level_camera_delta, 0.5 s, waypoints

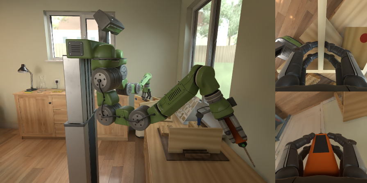R 366 270 536, 52 83 -18, 34 0 94, 30, tips 19 -22 145, 18 24 145, -18 26 146, -18 -25 146. L 99 439 1663, -2 100 5, 82 -1 57, 8, tips 19 11 145, 18 -12 146, -18 -12 145, -18 11 145. Base. Camera 1362, 0 20 98, 100 -1 0

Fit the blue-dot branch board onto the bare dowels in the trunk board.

R501499501500500500485t499535482i501450465m501450472r501550469 L498530498499500501492t500465476i500547462m500548462r500452462 B500500500
